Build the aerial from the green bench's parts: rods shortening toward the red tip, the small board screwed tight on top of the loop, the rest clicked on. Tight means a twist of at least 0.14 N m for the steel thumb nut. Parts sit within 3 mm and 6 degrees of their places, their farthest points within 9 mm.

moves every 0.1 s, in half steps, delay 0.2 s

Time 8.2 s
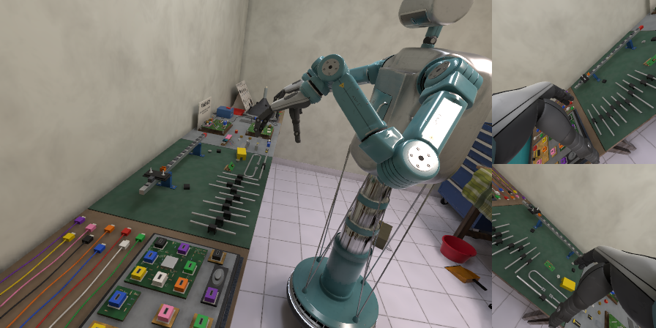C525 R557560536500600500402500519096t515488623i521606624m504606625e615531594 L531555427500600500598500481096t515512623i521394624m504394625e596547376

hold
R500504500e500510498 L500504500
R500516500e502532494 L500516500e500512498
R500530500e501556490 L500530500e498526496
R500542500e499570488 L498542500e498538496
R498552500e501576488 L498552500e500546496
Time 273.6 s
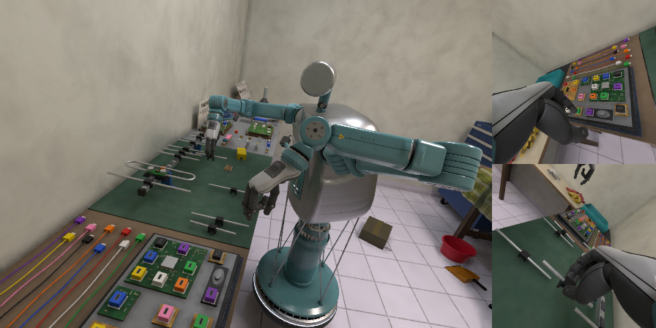C525 R476607504499600500483500401012t515533624i524560625m507560625e514576587 L519587373500600500584500554021t515478624i515428625m507457574e611541367

R460464598502502499500
R459472601
R457486603
R457502603500502500500
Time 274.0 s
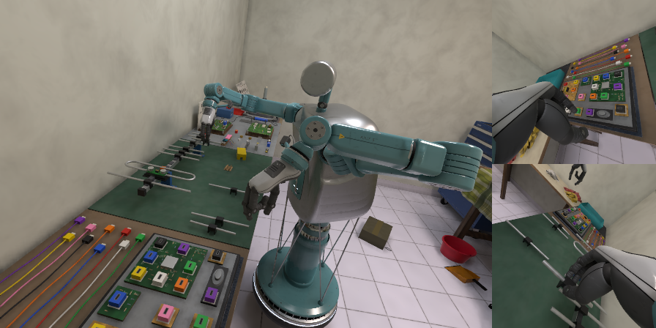C525 R469600522499600500482500402012t515533624i524560625m507560625e517573594 L519586373500600500584500554021t515478624i515428625m507457574e611541367

R459516603
R460528600
R462540598e509506512
R463542590e507506506
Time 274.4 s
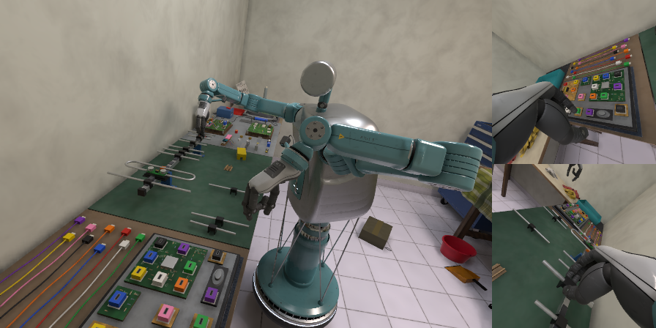C525 R459602546499600500481500402012t515533624i524560625m507560625e522574600 L519587373500600500584500554021t515478624i515428625m507457574e611541367

R466540581e499506498
R477540553500502500500e499510496
R489538528
R497522510
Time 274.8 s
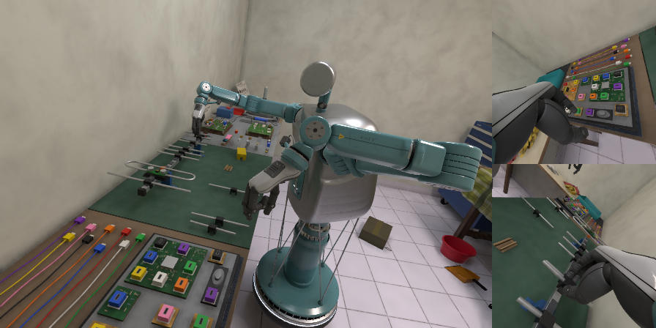C525 R453610561499600500481500402012t515533624i524560625m507560625e522575600 L519586373500600500584500554021t515478624i515428625m507457574e611541367

R499508503503500501500
R499500498
hold
hold
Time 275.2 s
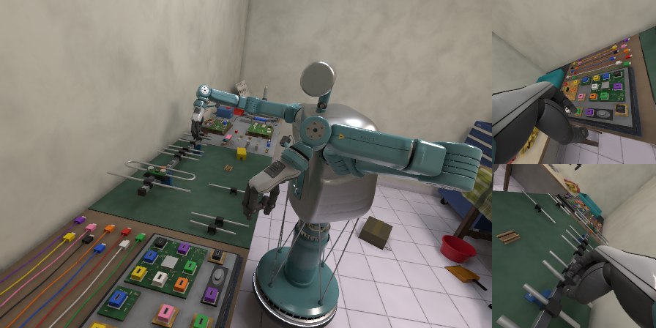C525 R452614563499600500481500402012t515533624i524560625m507560625e522576600 L519586373500600500584500554021t515478624i515428625m507457574e611541367

hold
R501502497499498503500
R500506496498498505500
R501512497
R501516497498498501500
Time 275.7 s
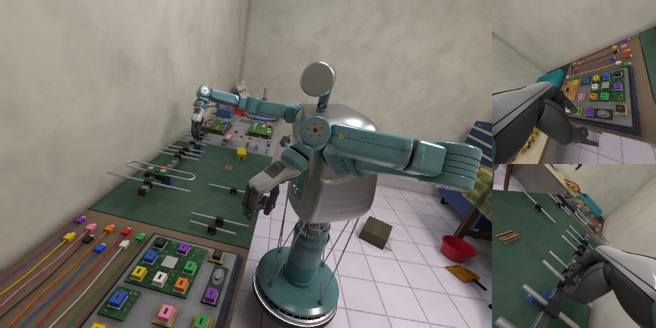C525 R452614562497600500481499402012t515533624i524560625m507560625e523577601 L519587373500600500584500554021t515478624i515428625m507457574e611541367

R499520498
R499518498
R500512500
Rt501516495i499492497m499491496
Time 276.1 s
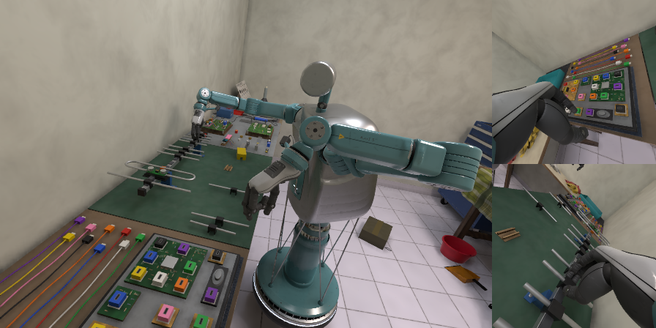C525 R452618562497600499482498402012t515533624i524560625m507560625e523579601 L519587373500600500584500554021t515478624i515428625m507457574e611541367

Rt500505499i500497499m499497499
Rt500499500i500501500m500501500
Ri500502500m500502500
Rt500499500i500502500m500502500
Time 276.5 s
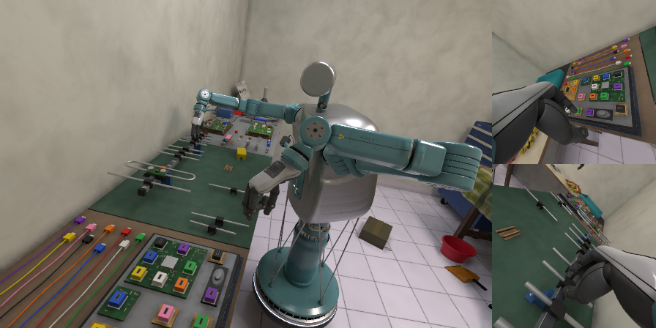C525 R452619562497600499482498402015t515531624i524561625m507561625e523579601 L519587373500600500584500554021t515478624i515428625m507457574e611541367

Rt500498500i500502500m500502500
Ri500502500m500502500
hold
R500498500i500502500m500502500
R500486500
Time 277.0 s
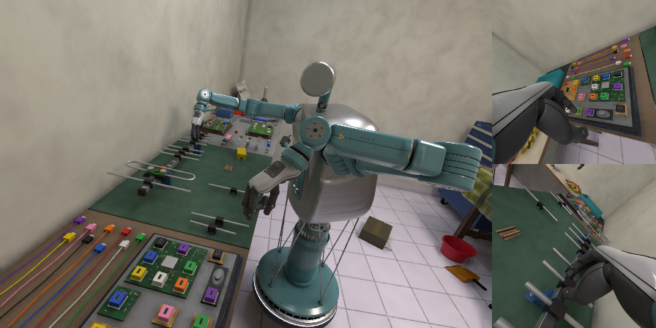C525 R452619562497600499482498402020t515529624i524564625m507564625e523579601 L519587373500600500584500554021t515478624i515428625m507457574e611541367

R501474502t500503500i499498500m499497500
R501478508500502500500t500502500i499499500m499499500
R502490516501502497500t501509498i499496499m499496499
R502500516503502497500t500503500i500497500m500497500
